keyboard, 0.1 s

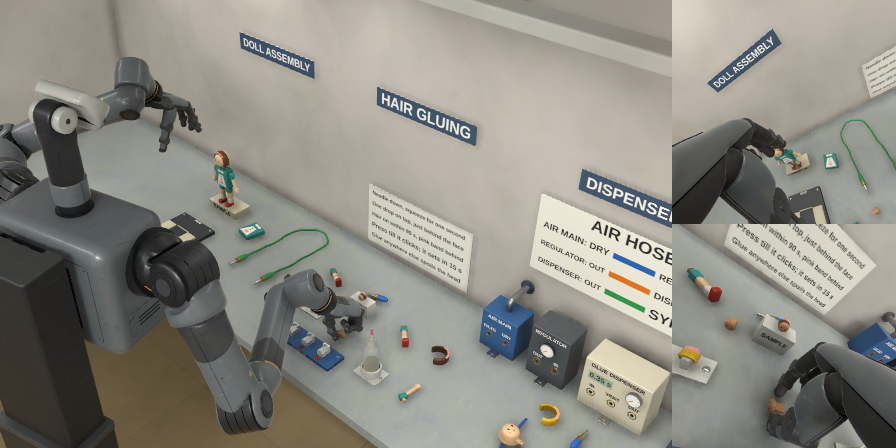R 5 1317 1418, 0 100 -1, 87 1 49, 10, tips 17 27 124, 25 65 125, 6 44 75, -13 40 67. L -386 929 1691, 0 100 0, -50 0 -87, 96, tips 17 13 122, 29 -106 123, 6 -107 125, -18 -107 121. Camera 1334, 0 58 82, 100 1 0

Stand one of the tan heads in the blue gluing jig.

R> x8 thumb 0 1 0 index 0 -2 0
